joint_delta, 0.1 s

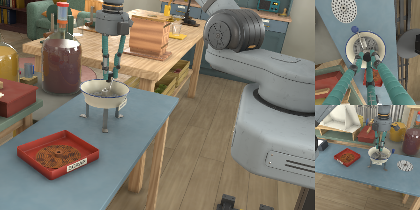R joints 23 7 47 80 -18 63 -164, 582 -284 173, -1 0 -100, -89 -45 1, 26. Torso joints 681. Camera 168 738 550, 21 -90 -39, -95 -28 12

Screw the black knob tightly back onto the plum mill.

R496498521497511473507490
